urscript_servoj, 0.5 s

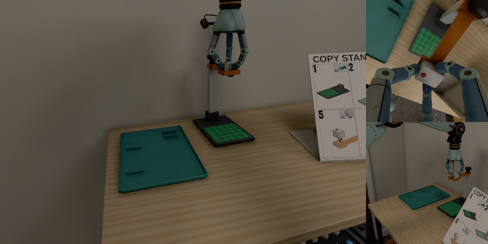R joints 8 44 59 0 70 81, 632 -86 243, 2 -1 -100, 2 -100 1, 32, tips 0 -22 145, 23 13 145, -21 12 145. Torso joints 305. Base. Camera -3 222 355, 89 -23 -39, -26 -96 -4
servoj([0.1338, 0.7657, 1.0322, 0.0087, 1.2251, 1.4120])
rq_move(197)
set_thumb([0.000, -0.022, 0.145])
set_index([0.023, 0.013, 0.145])
set_middle([-0.021, 0.012, 0.145])
set_torso([0.305])
set_base([0.000, 0.000, 0.0000])

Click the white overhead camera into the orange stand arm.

servoj([0.1334, 0.7688, 1.0265, 0.0123, 1.2359, 1.4106])
rq_move(224)
set_thumb([0.000, -0.002, 0.134])
set_index([-0.007, -0.004, 0.128])
set_middle([0.008, -0.005, 0.127])
set_base([0.000, 0.000, 0.0001])
